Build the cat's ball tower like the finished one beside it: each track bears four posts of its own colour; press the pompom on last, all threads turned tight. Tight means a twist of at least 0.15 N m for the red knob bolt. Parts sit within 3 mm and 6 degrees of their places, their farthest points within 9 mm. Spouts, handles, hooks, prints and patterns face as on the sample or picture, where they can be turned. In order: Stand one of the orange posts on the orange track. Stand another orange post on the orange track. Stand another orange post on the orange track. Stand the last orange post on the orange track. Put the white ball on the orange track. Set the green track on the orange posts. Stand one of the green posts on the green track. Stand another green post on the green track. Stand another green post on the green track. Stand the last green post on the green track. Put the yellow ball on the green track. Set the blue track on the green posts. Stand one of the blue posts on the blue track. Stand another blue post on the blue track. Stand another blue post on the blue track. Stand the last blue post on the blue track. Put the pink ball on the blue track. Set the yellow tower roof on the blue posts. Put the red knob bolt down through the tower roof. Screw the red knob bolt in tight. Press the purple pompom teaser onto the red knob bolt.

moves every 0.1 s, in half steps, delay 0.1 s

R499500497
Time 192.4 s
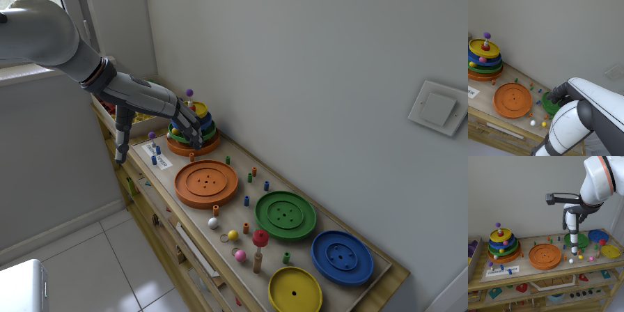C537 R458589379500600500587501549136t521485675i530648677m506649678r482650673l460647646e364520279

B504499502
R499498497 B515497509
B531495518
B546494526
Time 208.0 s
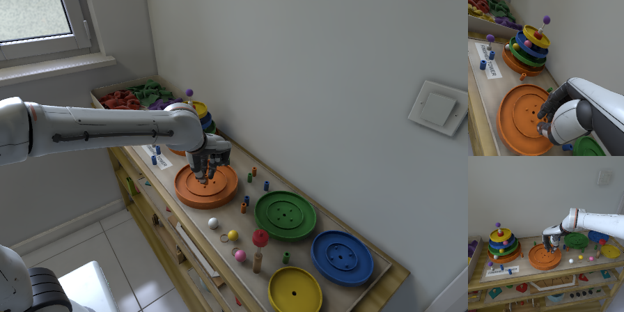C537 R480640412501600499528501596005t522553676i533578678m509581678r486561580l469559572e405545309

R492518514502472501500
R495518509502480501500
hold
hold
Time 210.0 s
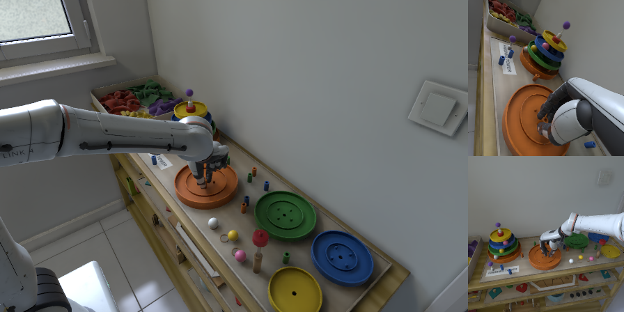C537 R478648415501600501514499599004t521553676i533577678m508580677r486561580l469559572e410545314

hold
R499508497t500511497i499497499m500493498
R498504499t500504499i500499500m500498499
R498502499t500499500i500501500m500501500
R498496499t500499500i500501500
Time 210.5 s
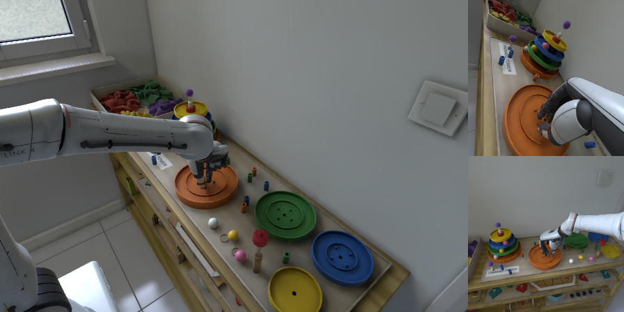C537 R478648415500600500513500599006t521552676i533578678m508581677r486561580l469559572e410545314

R500474500t500499500i500502500m500502500
R504452502500502500500t500498500i500503500m500502500
R516448509500514500500t500496500i500507500m500504500r500499502l500499502
R529460513500526500500r500498506
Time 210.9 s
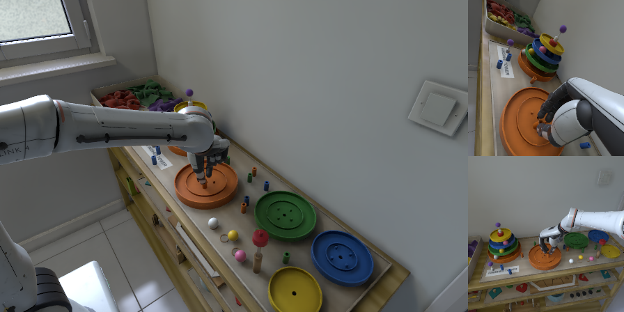C537 R480640416500600500518500598013t521549676i533582678m508584678r486560580l469559573e409545313

R540474519500534500500i500505500r500498505l501497507
R545488522500538500500r500498509l501498505
R545500522501538498500l501497505
R543504521501536498500t500499500r500499506l501498504
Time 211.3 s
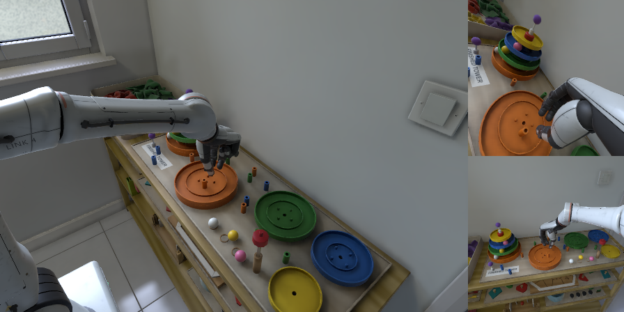C537 R489637420499600499543501590019t521546676i533587678m508587678r486557590l469555579e411545316

R545504522501538498500
R545506522501538498500r500500502l501500502
R544508524501538498500l500501502
R543508521501538498500
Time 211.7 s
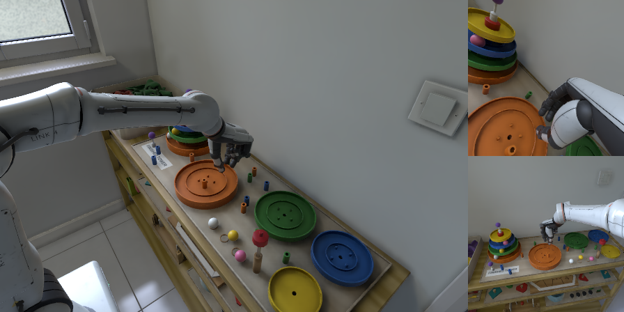C537 R498638425499600500564501577020t521546676i533587678m508587678r486557593l470554583e415546320

R543508521499536497500
R545508522499538497500l500501501
R545508522499538497500
R545508522501538498500
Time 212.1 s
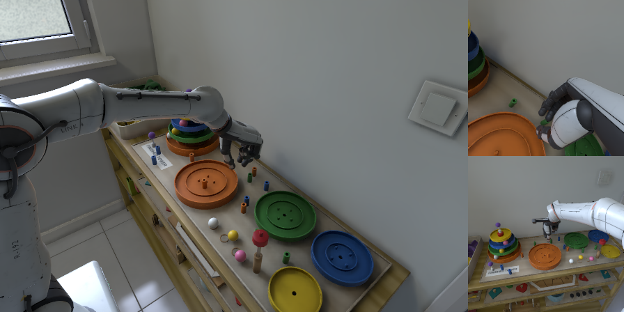C537 R509641430499600500585501552020t521546676i533587678m508587678r486557594l469556584e422549330

R543508521501538498500
R542510518499536497500
R538514518499534497500
R531518514499528497500
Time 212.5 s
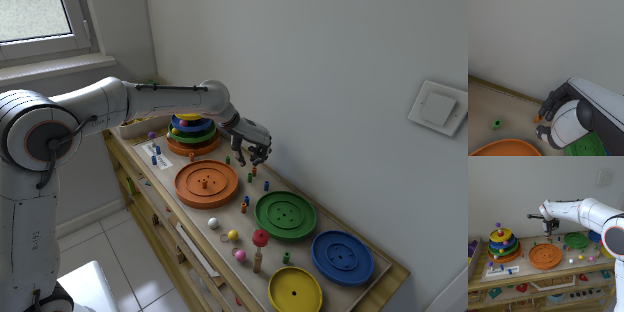C537 R517642434499600500595501530020t521546676i533587678m508587678r486557594l469556585e426552337

R517512507499516497500
hold
R499498497
hold
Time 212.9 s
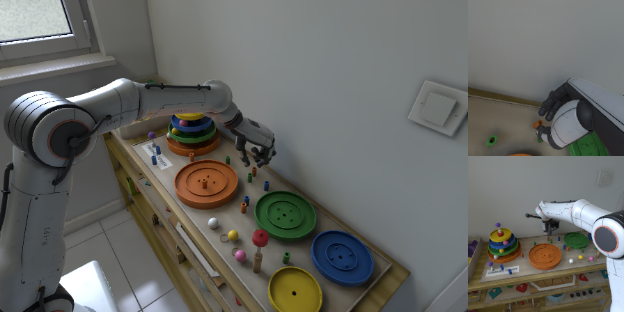C537 R520645436500600500598500520020t521546676i533587678m508587678r486557594l469556585e430555343

hold
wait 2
R497498496
hold
hold
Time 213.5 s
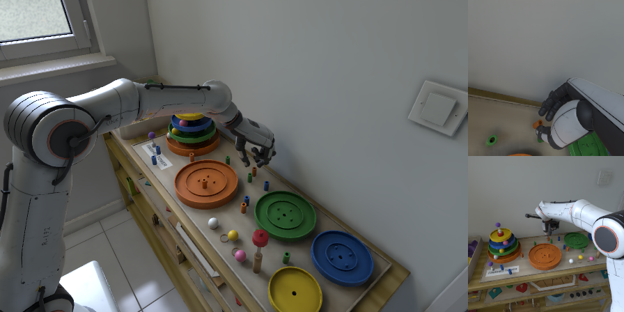C537 R520645436500600500598500521020t521546676i533587678m508587678r486557594l469556585e430555343

hold
R504514497
R508528498
R505534498
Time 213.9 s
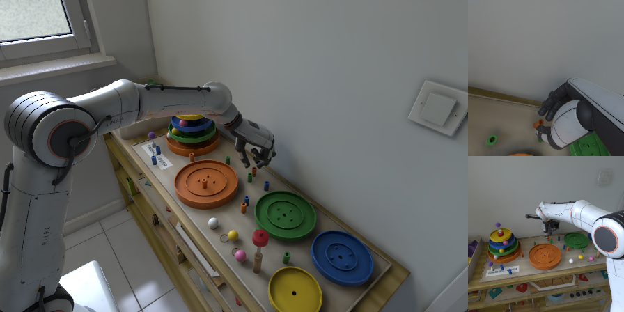C537 R521648436500600500598500521020t521546676i533587678m508587678r486557594l469556585e430555344

R501524498
R499512497
hold
hold
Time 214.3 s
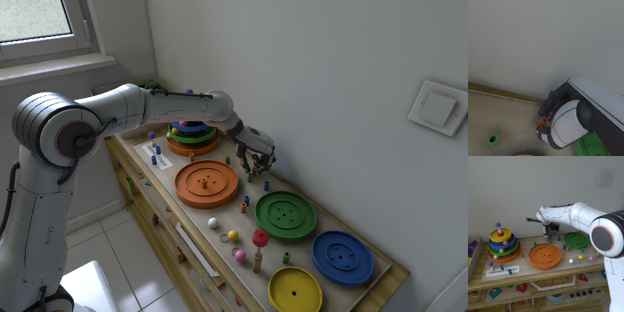C537 R521652436500600500598500521020t521546676i533587678m508587678r486557594l469556585e431556345

hold
Rt500504500i500496500m500496500
hold
Rt500504500i500496500m500495500
Rt500504500i500496500m500495500
Rt500504500i500496500m500495500
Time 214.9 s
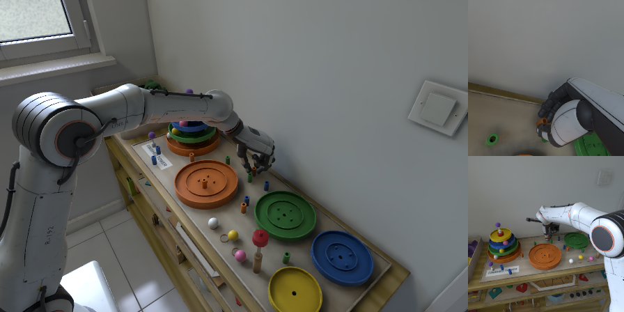C537 R521652436500600500598500521010t521550677i534582678m508581678r486557594l469556585e431556344

Rt500499500i500496500m500501500
Ri500495500
Ri500495500
Rt500508498i499499499m500496498r500500499l501500499
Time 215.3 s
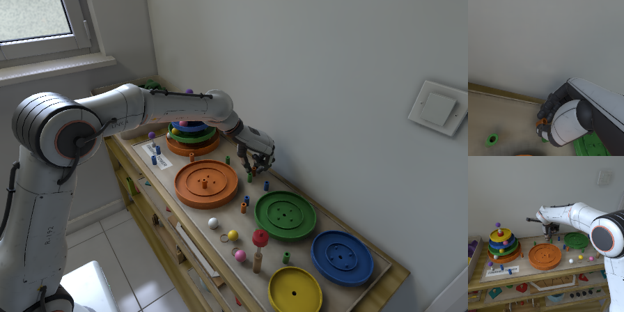C537 R521652436500600500598500521009t521549677i534577678m508582678r486557594l469556585e431556344

Rt501512497i499498498m500493498r500500496l501501496
Rt501510497m500494498
Rt500509498i499496499m500494498r500500496l501501496
Rt500511497i499496498m500493497r500500496l501501497
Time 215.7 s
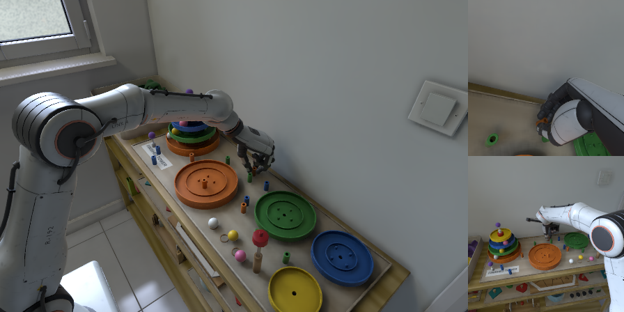C537 R521652436500600500598500521006t522552676i533577677m509581678r486557589l470557580e431556344

Rr500500496l500501497
Rm500492497r499501496l500501497
R499486497i499496499r499501496l500501497
R499464497t500512496r500501496l500501497
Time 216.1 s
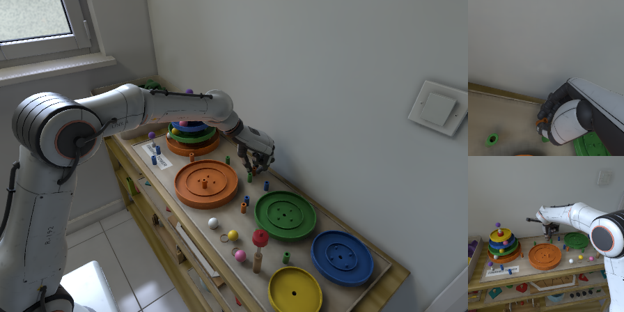C537 R521651436500600500598500521005t522552676i533577677m509581678r486558584l470558576e431556344

R496448495500494500500i499495499m499492496r500501497l500501497
R486444492500484500500t499513496i499495498m499491496r500501497l500501497
R477452488500476500500r499502498
R470464484500468500500t499514496i499495498
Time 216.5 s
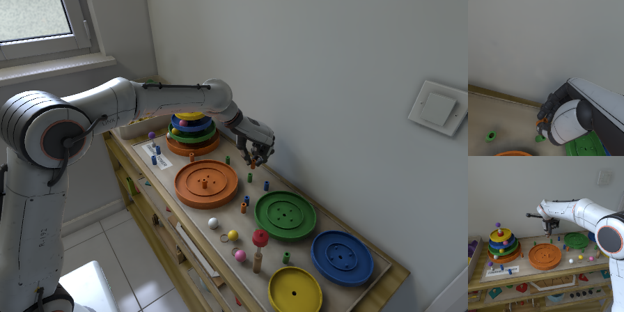C537 R518640435501600500595499531005t522553676i533577677m509581678r486559580l469560572e427553339

R467478482502464501500t500515495i499494498m499490495r499502499
R465484481502464501500
R463490480500464500500
R463494480499466502500t499515495i498495498
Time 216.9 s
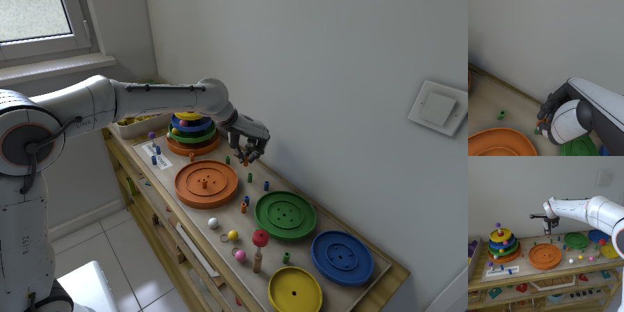C537 R511637432501600500584499555004t522553676i534576677m508581678r485561579l469560572e422549330

R461496479501466503500
R461496479501464503500
R463498480502464501500
R462498482502466501500
